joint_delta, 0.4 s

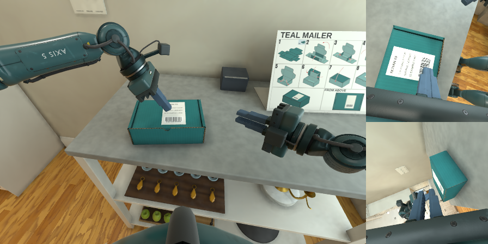R joints 103 81 -123 136 -45 -13 -139, 434 -156 137, 69 71 -15, -20 -2 -98, 10. L joints 98 36 -90 92 -67 69 -34, 492 48 128, 1 -51 -86, -100 -2 0, 0. Torso joints 333. Base. Head 0 42. Camera 113 0 408, 74 0 -67, 0 -100 0

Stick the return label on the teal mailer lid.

R495501505497492502508545 L523576529497539575445540 B500500500 E499500
